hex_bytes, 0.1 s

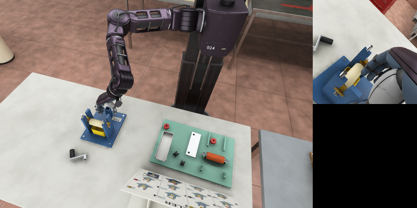R -194 666 451, 7 99 -10, -99 8 11, 46, tips 12 10 104, 17 69 105, 3 69 105, -11 69 102, -23 70 92. Base. Camera 860, 2 80 60, 100 -3 0

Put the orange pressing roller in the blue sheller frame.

84C6A97F37D17D670F6F9800800800800800800800800800800800800800800800800800800
